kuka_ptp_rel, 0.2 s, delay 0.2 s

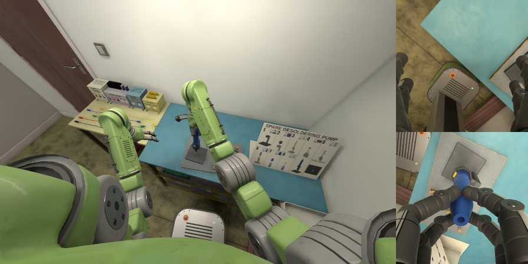R joints -34 13 68 34 115 154 127, 498 84 290, 0 0 -100, 93 37 0, 0, tips 19 -8 145, 18 8 146, -18 11 146, -18 -10 146. L joints 30 -31 72 79 127 147 -139, 415 360 233, 18 -2 -98, 60 -79 13, 126, tips 18 74 147, 18 -74 147, -18 -74 147, -18 74 147. Torso joints 816. Base. Camera 105 13 852, 57 9 -82, 15 -99 0

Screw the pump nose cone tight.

R: PTP_REL {A1 0.14, A2 -0.29, A3 -0.67, A4 1.55, A5 0.24, A6 -0.03, A7 1.77}
R: GRIP(0.0)
R: SET_thumb({thumb_x 0.0, thumb_y -3.1, thumb_z 1.1})
R: SET_index({index_x 0.0, index_y 2.6, index_z 1.9})
R: SET_middle({middle_x 0.0, middle_y 2.5, middle_z 0.9})
R: SET_ring({ring_x 0.0, ring_y -2.6, ring_z 1.9})
